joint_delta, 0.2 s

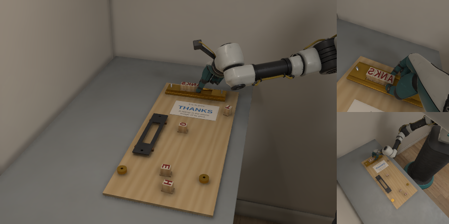R joints -3 47 90 2 -86 131, 368 -634 41, 38 -22 -90, -49 -87 0, 11, tips 14 30 124, 15 66 125, 6 45 62, -10 43 56, -22 42 51. Torso joints 369. Base. Camera 785 439 654, -23 -81 -53, -96 27 1

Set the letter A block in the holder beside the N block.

R500500500500500500508t500492500i500506500m500500502r500499501l500500501 B500500500
